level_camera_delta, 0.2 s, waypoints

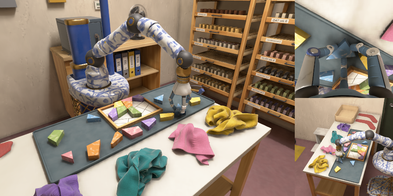R 162 497 805, 0 100 0, -82 0 -58, 37, tips 0 -26 146, 23 13 145, -23 13 146. Base. Camera 531, 0 48 88, 100 1 0

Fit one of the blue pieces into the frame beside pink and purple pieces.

R495461502500500500485t500505499i494497498m507496498 B500500500
